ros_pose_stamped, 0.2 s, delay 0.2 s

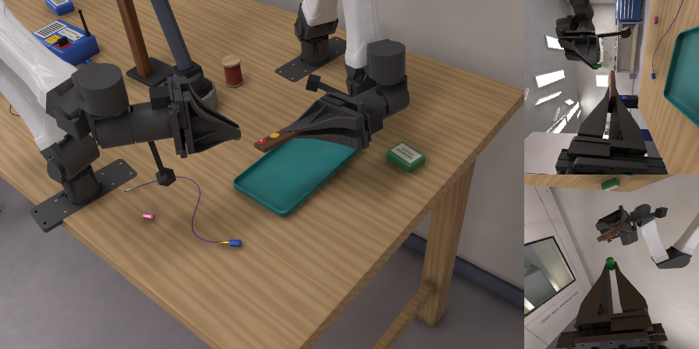R 314 -111 977, 46 88 -7, -89 46 0, 11. L 339 -14 933, -8 -100 4, 20 -6 -98, 7. Camera 902 -471 1533, -60 41 -69, 64 76 -10
right_pose: {position: {x: 0.3141, y: -0.1112, z: 0.9770}, orientation: {x: -0.378, y: 0.626, z: 0.355, w: 0.583}}
right_gripper: {position: 0.0108}
left_pose: {position: {x: 0.3390, y: -0.0136, z: 0.9333}, orientation: {x: 0.099, y: 0.684, z: -0.721, w: 0.043}}
left_gripper: {position: 0.0071}

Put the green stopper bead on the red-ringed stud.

right_pose: {position: {x: 0.3184, y: -0.0826, z: 0.9757}, orientation: {x: -0.449, y: 0.536, z: 0.342, w: 0.627}}
right_gripper: {position: 0.0008}
left_pose: {position: {x: 0.3391, y: -0.0136, z: 0.9331}, orientation: {x: 0.098, y: 0.684, z: -0.721, w: 0.042}}
left_gripper: {position: 0.0000}
